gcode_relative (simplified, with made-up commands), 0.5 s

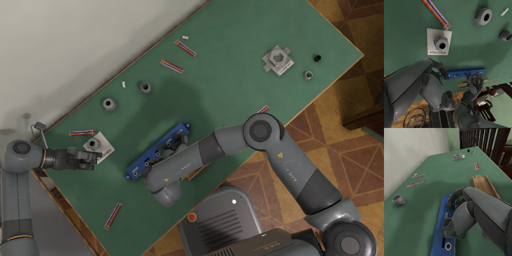R 479 78 27, 67 24 -70, 19 -97 -15, 16, tips 17 24 108, 26 69 110, 6 44 75, -13 40 66. L 491 300 134, -40 -92 -1, 1 -2 100, 16, tips 17 -24 107, 26 -68 109, 6 -44 75, -13 -41 66. Camera 319 43 1057, 17 -5 -98, -34 -94 -1

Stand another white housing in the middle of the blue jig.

T1 G91 G1 X0.3 Y0.0 Z55.4 A0.0 B0.0 C0.0 S16.4
T2 G91 G1 X0.0 Y0.0 Z0.0 A0.0 B0.0 C0.0 S16.2
